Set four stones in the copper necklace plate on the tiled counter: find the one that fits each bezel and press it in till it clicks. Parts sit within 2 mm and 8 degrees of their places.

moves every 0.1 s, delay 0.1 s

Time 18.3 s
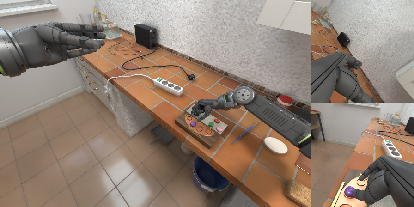C545 R547617352451582471448499585013t511521604i512557605m506537562r492533555l482533550e611582277 L474522317597511521523489403080t513510603i518411604m503411605r489410602l476412586e380562269

R525499544498522505500
R525499543498522505500
R523498538499522505500
R518497528499520504500
R512496518500517503500
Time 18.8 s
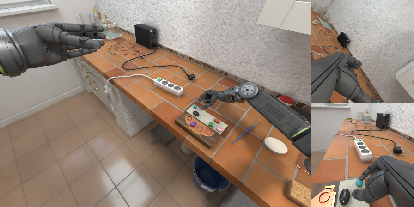C545 R556617369438577486477499597013t512521605i512558605m506537562r492533555l482533550e608583281 L474522317597512521523489403080t513510603i518411604m503411605r489410602l476412586e380562268

R506497509500511502500
hold
hold
hold
R492506499
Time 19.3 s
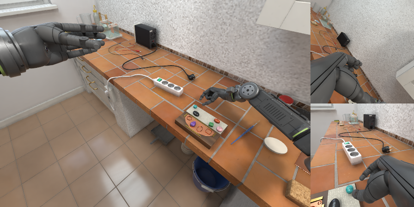C545 R558616372435576492487499599013t512521605i512558605m506537562r492533555l482533550e609583280 L474522317597512521523489403080t513510603i518411604m503411605r489410602l476412586e380562268

R485513499501500500500
R481518499e493507504
R483517498
R489514498
R494512498
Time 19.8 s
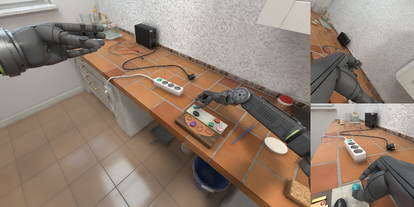C545 R552622372435576493487498599013t512521605i512558605m506537562r492533555l482533550e607585281 L474522317597512521523489403080t513510603i518411604m503411605r489410602l476412586e380562268

hold
hold
hold
Rt498503500i500499501
Rt498505500i500496501
R499502499i500495500
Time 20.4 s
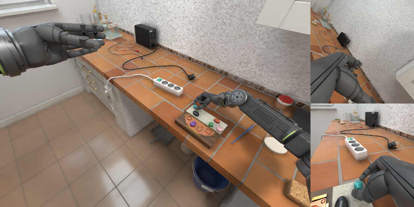C545 R551624372435576493487498599011t514523605i512557606m506537562r492533555l482533550e606586282 L474522317597511521523489403080t513510603i518411604m503411605r489410602l476412586e380562269

Rt499506500i501493500
Rt499506499i501492499
Rt498503499i500497499
Rt499507498i501493498m500500499r500501499l501500499
Rm500500497r500500498l501500498
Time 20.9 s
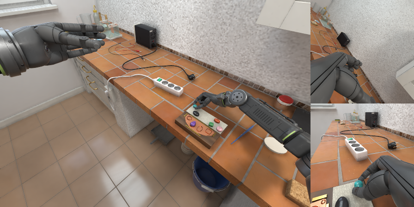C545 R551624373435576493487498599007t514525605i513554606m506537562r492533555l482533550e606586282 L474522317597511521523489403080t513510603i518411604m503411605r489410602l476412586e380562269

Rt499508498i501492498r500500497
Rm500500497l500500498
R500501499m500500497r500500498l500500498
R500497499500501500500
R499491498500503500500m500500498r500501498l500501498
R497486494500508500500
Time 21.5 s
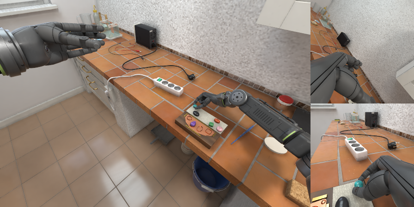C545 R551623372435576494488498599006t514526605i513553606m506537557r492534551l482533546e607586281 L474522317597512521522489403080t513510603i518411604m503411605r489410602l476412586e380562268

R494484487500513500500t500506498i501494498
R490488477500517500500
R485493469500518500500m500500501l500500501
R481498463499519501500
R479499462500519501500t501507498
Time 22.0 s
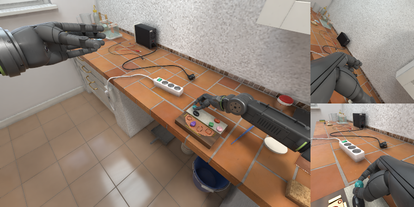C545 R547619363436576508511498599007t513526605i513553605m506537557r492534550l482534546e614582273 L474522317597511521522489403080t513510603i518411604m503411605r489410602l476412586e380562269

R481501466500520501500t501508498i501493498
R485503473501519501500m500500499l500500499
R491504483500516501500r499501499
R496504491500511501500
R498503496
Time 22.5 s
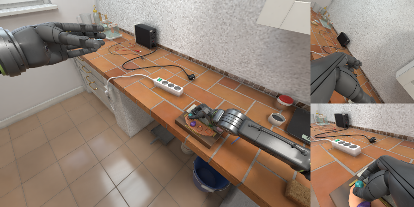C545 R541620353439575525536499593006t514526604i513553605m506537556r491535550l482534545e613589267 L474522317597511521522489403080t513510603i518411604m503411605r489410602l476412586e380562269

R500502498500502500500t501506499i500495499
Rr500500501
Rm500500501l501500501
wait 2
R499501499
R499503499
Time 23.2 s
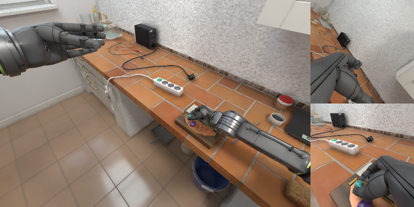C545 R541621353440575526538499593006t514526605i513554606m506537557r491535551l482534546e613590267 L474522317597511521522489403080t513510603i518411604m503411605r489410602l476412586e380562269

R499505499
R500505499
R500505499
R500504499t501504499i501495499
Rt500501500i500498500
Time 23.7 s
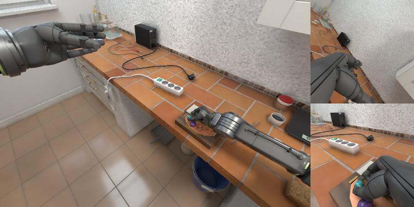C545 R541623353440575526538498593006t514526605i513554606m506537557r491535551l482534546e613591267 L474522317597511521523489403080t513510603i518411604m503411605r489410602l476412586e380562269

Rt499499500i500501500
Rt499498500i500501500
Rt499498500i500502500
Rt500498500i500502500
Ri499503500
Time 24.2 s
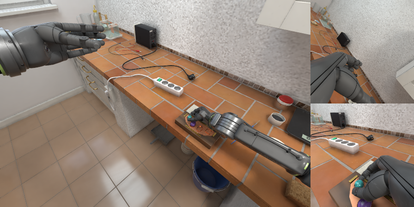C545 R541623353440575526538498593009t514524605i513556606m506537557r491535551l482534546e612591267 L474522317597511521523489403080t513510603i518411604m503411605r489410602l476412586e380562269

Rt499498500
R500500499t499498500
R500495500i499502500
R500490500
R500487500
R500487499t499500500i500498500m500500502r500499502l500500501
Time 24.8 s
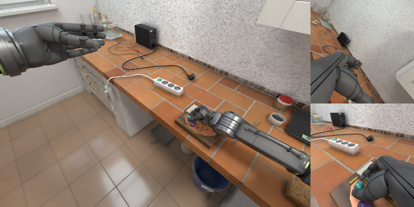C545 R541621353440575526538499593013t514522605i512558606m506537557r491535551l482534546e613590267 L474522317597512521523489403080t513510603i518411604m503411605r489410602l476412586e380562268

Rt499501500m500499503r500498503
R500495499l500500501
Rm499499503r500500502l500500501
Rt500504500i501495500m499501503r500500502l500499503
Rt500506500i501493500
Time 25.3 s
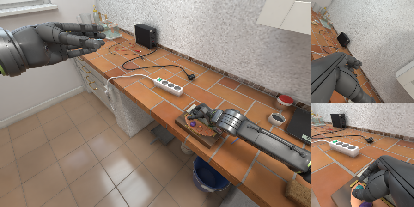C545 R541619353440575526538499593009t513524605i512556606m505536561r491534554l482534548e613589268 L474522317597511521523489403080t513510603i518411604m503411605r489410602l476412586e380562269

Ri501493500
Rt500506500i501494500
Rt500505498i501493498m500500499
Rt500502499i500498499m501500500
Rt500501500
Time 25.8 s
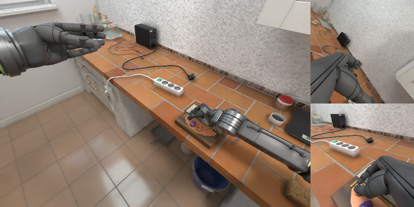C545 R541619353440575526538499593000t513532604i514546605m505537562r491533555l482533550e613589268 L474522317597511521523489403080t513510603i518411604m503411605r489410602l476412586e380562269

R500500499
R500502499
R500505499m499500500
R500507499
R500508499
R500508499
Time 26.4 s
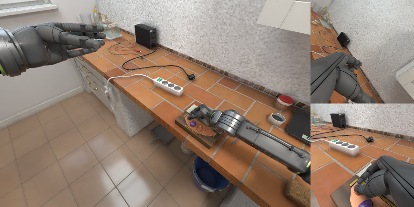C545 R541621353440575526538499593000t513532605i514547605m505537562r491533555l482533550e613590267 L474522317597511521523489403080t513510603i518411604m503411605r489410602l476412586e380562269

Rt499500500
R500505499t498499500
Rt497499500
Rt496499500
Rt495499500
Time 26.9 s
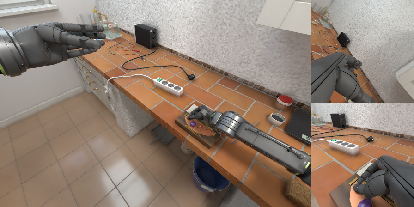C545 R541622354439575526538498593000t515531605i514548605m505537562r491533555l482533550e613590267 L474522317597511521522489403080t513510603i518411604m503411605r489410602l476412586e380562269

hold
R500504499500500499500t494500499i500498500
Rt496503499i500497499
Rt498508498i501492498m500500498r500501499l501500499
Ri501492497m500500497r500500497l501500498
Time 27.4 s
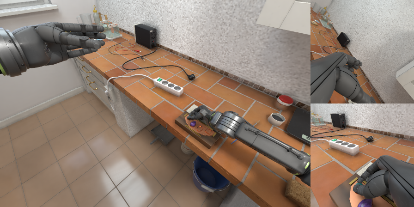C545 R541622354440575526538498593000t515531605i513549606m505537562r491534555l482533550e613591267 L474522317597511521522489403080t513510603i518411604m503411605r489410602l476412586e380562269

Rt498509497
R500502499i501492497m500500497l500500498
R500497499r500500498l500500498
R503492498499502499500t498504499i501495499l500500499
R509487496499505499500t499501500i500499500m500500501r500500501l500500501
